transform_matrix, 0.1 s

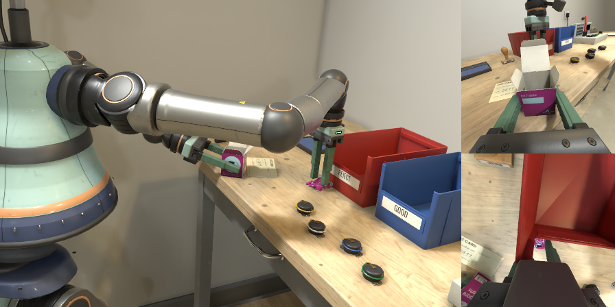R 344 -578 29, 1 0 -100, -66 -75 -1, 29. L 331 -372 27, 13 -96 -27, -99 -13 -1, 55. Camera -696 -694 480, 88 29 -37, 34 -94 6
right matrix: 0.749 -0.662 0.008 0.344 -0.662 -0.749 0.002 -0.578 0.004 -0.007 -1.000 0.029; gripper: 0.029
left matrix: 0.027 -0.992 0.127 0.331 -0.264 -0.130 -0.956 -0.372 0.964 -0.008 -0.265 0.027; gripper: 0.055

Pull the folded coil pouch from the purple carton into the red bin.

right matrix: 0.749 -0.662 0.009 0.344 -0.662 -0.749 0.002 -0.578 0.005 -0.007 -1.000 0.028; gripper: 0.025
left matrix: 0.027 -0.991 0.129 0.331 -0.264 -0.132 -0.955 -0.372 0.964 -0.008 -0.265 0.027; gripper: 0.052
